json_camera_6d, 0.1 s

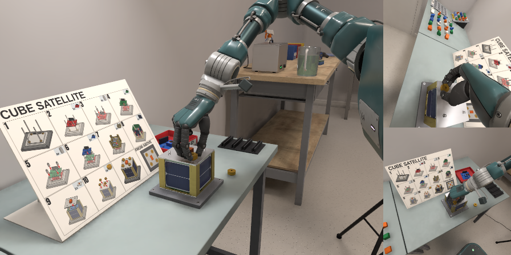R 4 63 760, 1 95 31, -80 19 -57, 17, tips 15 31 124, 23 62 125, 6 63 125, -10 43 56, -22 42 51. Base. Camera 420, -1 -95 -31
{"arm": {"position": [0.004, 0.063, 0.760], "rotation": [0.602, 0.242, -0.761, -0.799, 0.192, -0.570], "gripper": 0.017, "thumb": [0.015, 0.031, 0.124], "index": [0.023, 0.062, 0.125], "middle": [0.006, 0.063, 0.125], "ring": [-0.010, 0.043, 0.056], "little": [-0.022, 0.042, 0.051]}, "base": [0.000, 0.000, 0.000]}

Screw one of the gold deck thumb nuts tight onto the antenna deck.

{"arm": {"position": [0.004, 0.063, 0.762], "rotation": [0.446, 0.271, -0.853, -0.895, 0.144, -0.422], "gripper": 0.002, "thumb": [0.014, 0.039, 0.122], "index": [0.023, 0.058, 0.124], "middle": [0.006, 0.058, 0.123], "ring": [-0.010, 0.044, 0.055], "little": [-0.021, 0.042, 0.051]}, "base": [0.000, 0.000, 0.000]}
